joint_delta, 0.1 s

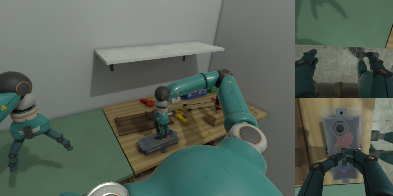R joints 138 68 -92 123 -73 79 82, 425 -114 64, -2 1 -100, -100 0 2, 6, tips 0 -11 145, 12 12 146, -12 12 146. L joints 155 112 -86 121 -60 112 -43, 361 361 221, 0 0 -100, 0 -100 0, 126, tips 0 75 145, 12 -74 147, -12 -74 147. Torso joints 291. Base. Camera -94 239 617, 78 -41 -48, -46 -89 2

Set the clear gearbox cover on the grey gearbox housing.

R498499499501497498501494t500501500i500499500m500499500 B500500500
